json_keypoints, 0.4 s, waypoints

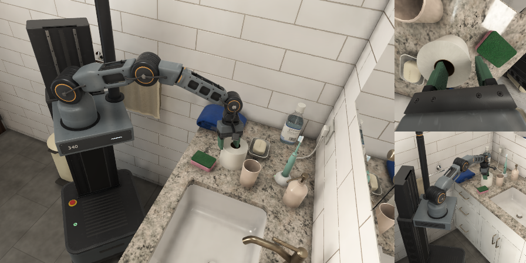R 396 540 108, 20 -2 -98, -16 -99 -1, 58. Camera 1044 33 856, -67 36 -65, 41 91 9
{"arm": {"points": [371.5, 542.7, 225.9, 401.9, 578.5, 108.8, 389.5, 501.5, 108.1]}}

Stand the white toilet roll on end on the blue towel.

{"arm": {"points": [388.1, 539.8, 216.3, 401.9, 578.7, 97.1, 390.0, 501.6, 96.1]}}
